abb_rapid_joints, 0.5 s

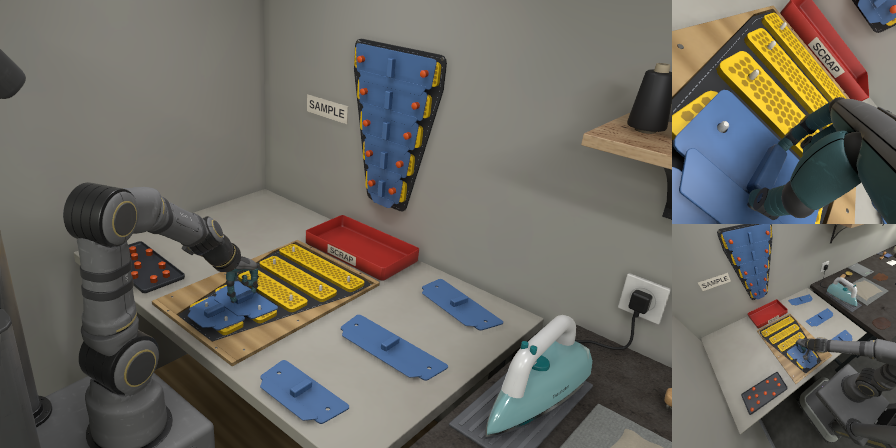R joints -9 -5 13 133 -37 22 55, 422 118 38, 0 0 -100, 100 -3 0, 29, tips 13 10 104, 13 66 106, 5 37 53. Torso joints 484. Base. Camera -320 -827 809, 66 60 -44, 69 -73 4
MoveAbsJ [-9.5,-5.2,13.0,132.6,-37.0,22.2,55.1], vmax, fine, tool0;
g_MoveTo 28.7;
Set_thumb [12.7,10.5,104.4];
Set_index [12.9,66.0,105.6];
Set_middle [5.2,37.5,53.2];
Set_torso [483.6];
Set_base [0.0,0.0,0.0];

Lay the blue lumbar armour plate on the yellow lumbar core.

MoveAbsJ [-9.9,-7.4,11.1,132.6,-31.9,23.3,48.9], vmax, fine, tool0;
g_MoveTo 38.9;
Set_thumb [12.6,3.9,104.5];
Set_index [12.9,74.2,105.6];
Set_middle [5.2,37.0,57.2];
Set_base [0.0,-0.1,0.0];
